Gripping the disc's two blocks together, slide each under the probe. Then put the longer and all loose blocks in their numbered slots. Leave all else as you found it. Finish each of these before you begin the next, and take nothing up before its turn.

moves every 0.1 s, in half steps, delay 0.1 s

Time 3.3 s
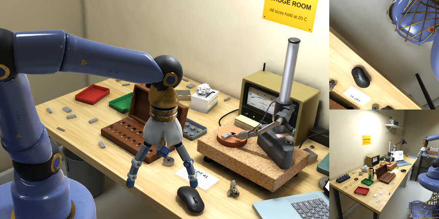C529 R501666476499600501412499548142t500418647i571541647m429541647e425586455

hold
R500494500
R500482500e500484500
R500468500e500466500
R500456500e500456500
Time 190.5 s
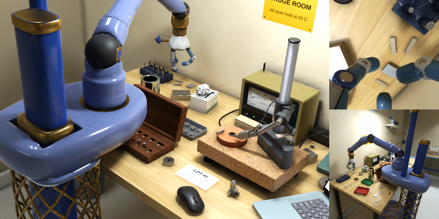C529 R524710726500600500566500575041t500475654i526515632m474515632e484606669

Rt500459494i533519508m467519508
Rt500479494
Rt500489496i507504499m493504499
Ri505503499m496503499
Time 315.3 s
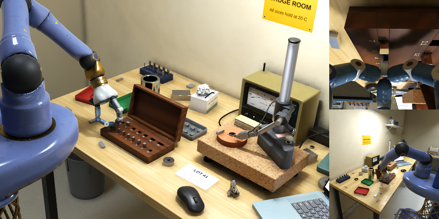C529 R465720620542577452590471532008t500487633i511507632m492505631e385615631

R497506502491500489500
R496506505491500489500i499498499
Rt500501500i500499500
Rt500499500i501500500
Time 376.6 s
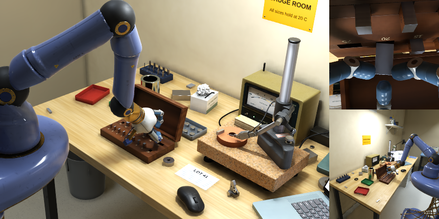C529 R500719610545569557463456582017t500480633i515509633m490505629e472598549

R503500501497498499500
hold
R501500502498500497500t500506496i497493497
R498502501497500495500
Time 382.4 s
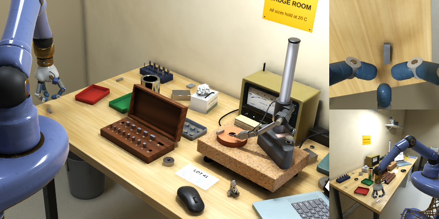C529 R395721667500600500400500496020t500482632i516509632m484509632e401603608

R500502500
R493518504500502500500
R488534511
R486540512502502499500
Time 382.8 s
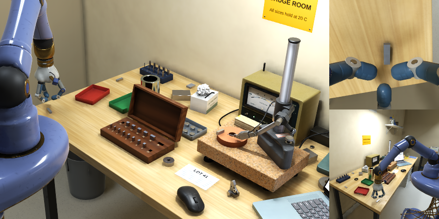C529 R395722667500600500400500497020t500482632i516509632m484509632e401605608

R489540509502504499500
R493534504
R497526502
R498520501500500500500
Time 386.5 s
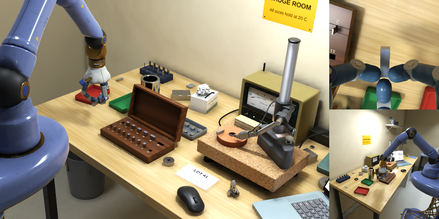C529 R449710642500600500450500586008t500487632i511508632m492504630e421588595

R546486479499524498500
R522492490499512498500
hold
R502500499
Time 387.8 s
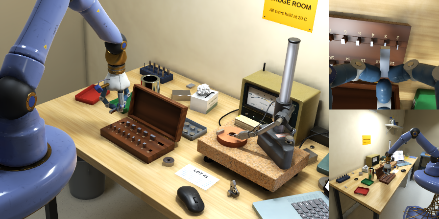C529 R466707622500600500464500593008t500487632i511508632m492504630e432587578

B494478499
hold
hold
hold
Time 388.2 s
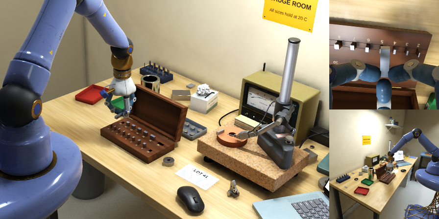C529 R470707615500600500464500593008t500487632i511508632m492504630e437587569

hold
hold
R518496488
R538492475
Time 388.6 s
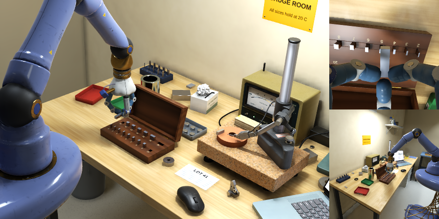C529 R471707615500600500464500593008t500487632i511508632m492504630e437587569

R561488457
R576486447
R584488442505498497500
R582494446511498491500
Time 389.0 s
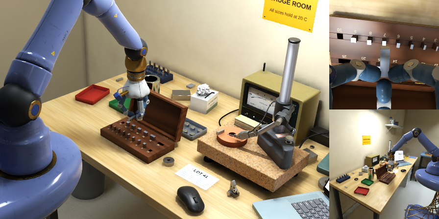C529 R485705605500600500464500593008t500487632i511508632m492504630e444585564

R556506465523500480500
R530518487533500471500
R512524499537500466500
R507528503536500464500
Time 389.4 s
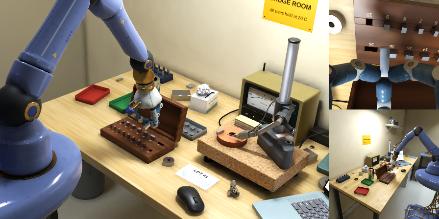C529 R496707600516597519462488592008t500487632i511507632m492504630e450581556

R503530505534502465500
R503532508529502468500
R501536509522500476500e545540506
R500538507515500483500e539544512
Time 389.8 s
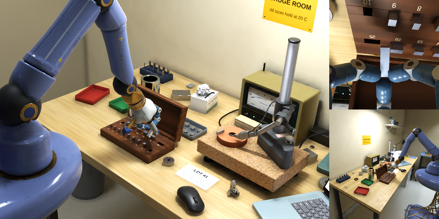C529 R498713602538584539458478588008t500487632i511507632m493504630e458584552

R498536501508500490500
R494528499
R492516496502500499500
R492502491
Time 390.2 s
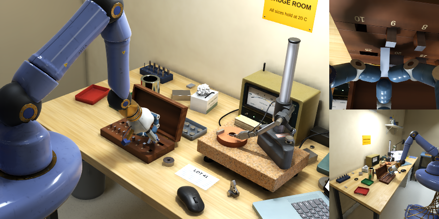C529 R498720602543579543457476587008t500487632i512507633m493504630e464592555

R491494489
R488492489
R488492489
R491490489
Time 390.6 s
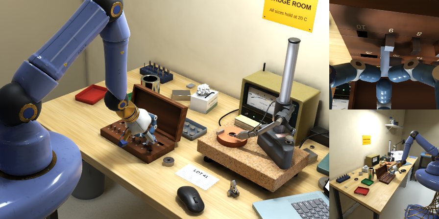C529 R495719600543579544457476587008t500487632i512507633m493504630e464591555

hold
R500496500
R504490507
R510482508503502501500
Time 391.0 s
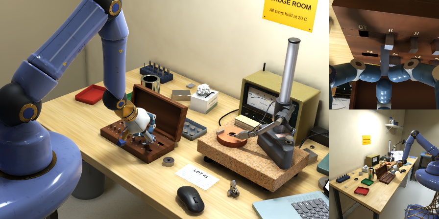C529 R495718599543579544457476587008t500487632i512507633m493504630e463589554

R511476495509504503500
R508476476522506507500
R506484458534508511500
R507496452538510513500
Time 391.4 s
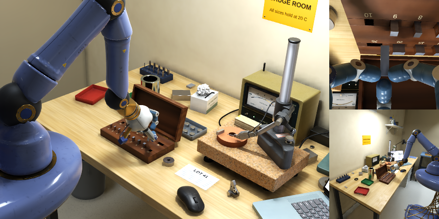C529 R496713597543575550461465585008t500487632i512507633m493504630e466587547

R505508461532508512500
R502516474524504508500
R501524487515502504500
R499526496
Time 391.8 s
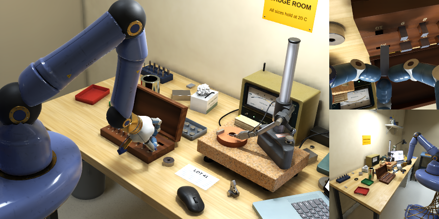C529 R497715590540567563469445578008t500487632i512507633m492504630e479593533

R499518498
hold
hold
hold
R500502500499500503500
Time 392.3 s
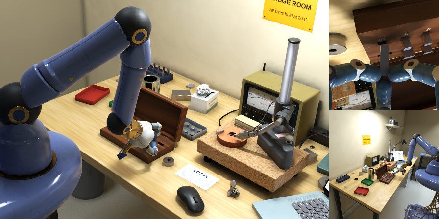C529 R497718589540566564469444577008t500487632i512507633m493504630e482598532

R501506502499500506500
R504506502499500506500
R505504504
R508502504
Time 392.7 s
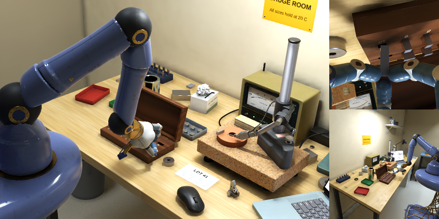C529 R497719590538567563471444577008t500487632i512507633m493504630e483598532

R508502504
R507502503
R506500501
hold
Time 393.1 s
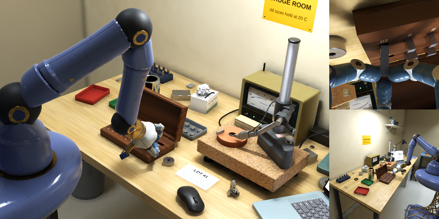C529 R499719591538568563471444577008t500487632i512507633m493504630e483599532

hold
R501500502
hold
R500500500
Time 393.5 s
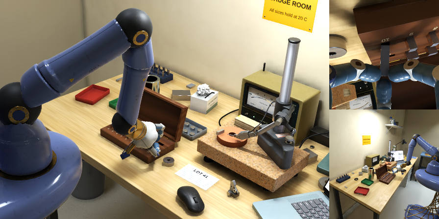C529 R499719591538568563471444577008t500487632i512507633m493504630e483599532

R499500498501500497500e503504498
R499500498498500494500e502506503
R498500501494500492500
R497502502491500489500
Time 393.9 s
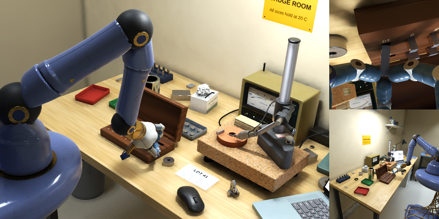C529 R499720591539567563470444578008t500487632i512507633m493504630e484599532

R495504503489500488500
R495506503489500491500
R497504502493500493500
R498502501
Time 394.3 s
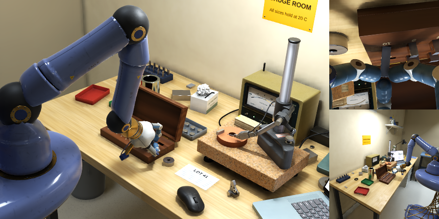C529 R499720591544568559466453581008t500487632i511508632m493504630e481599539

hold
hold
R497500499495498496500
R497498499490496492500
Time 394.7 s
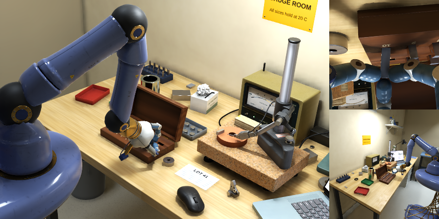C529 R499721591545568558465454582008t500487632i511508632m493504630e480599540

R496500501489498491500
R494502499489500491500
R494502499
hold
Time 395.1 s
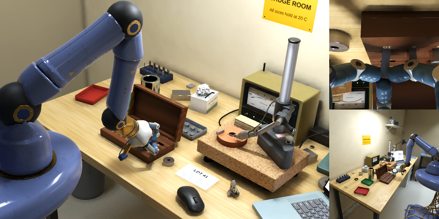C529 R498721591549569553461463584008t500487632i511508632m493504630e477598545

R500500500500502500500
hold
R500500500
hold
